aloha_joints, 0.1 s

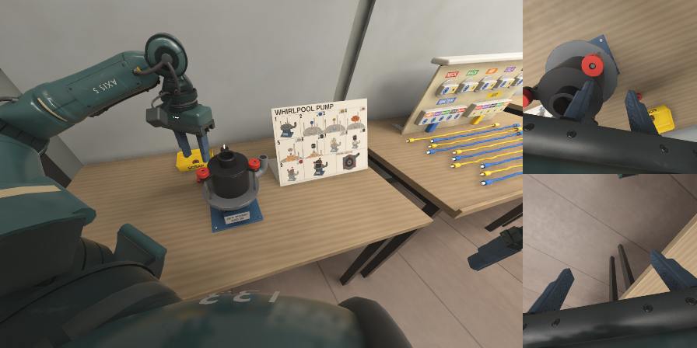R joints -27 133 25 119 -60 65 -138, 383 -279 205, 0 0 -100, 0 100 0, 110. L joints 102 80 -80 120 -77 108 -131, 344 358 254, 0 1 -100, -13 99 1, 47. Torso joints 331. Base. Head 29 41. Camera 103 40 507, 66 36 -66, 48 -88 0
[1.777, 1.400, -1.390, 2.086, -1.344, 1.892, -2.290, 0.42, -0.479, 2.314, 0.436, 2.081, -1.047, 1.140, -2.407, 1.00, 0.331, 0.000, 0.000, 0.000, 0.498, 0.720]

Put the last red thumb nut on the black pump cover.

[1.703, 1.423, -1.421, 1.953, -1.449, 1.828, -2.049, 0.44, -0.479, 2.314, 0.436, 2.081, -1.047, 1.140, -2.407, 1.00, 0.331, 0.000, 0.000, 0.000, 0.498, 0.720]
